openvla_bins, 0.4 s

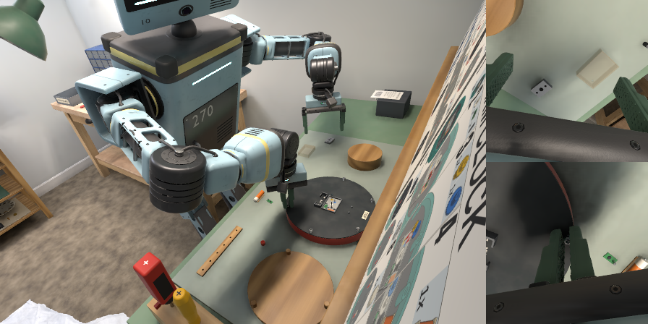R 132 120 836, 17 81 57, -98 18 4, 8. L 283 -118 1002, 18 81 56, -97 7 22, 110. Base. Camera 651, -18 -80 -57

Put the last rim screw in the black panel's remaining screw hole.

128 128 128 127 128 129 53 128 128 128 128 128 128 254 128 128 128
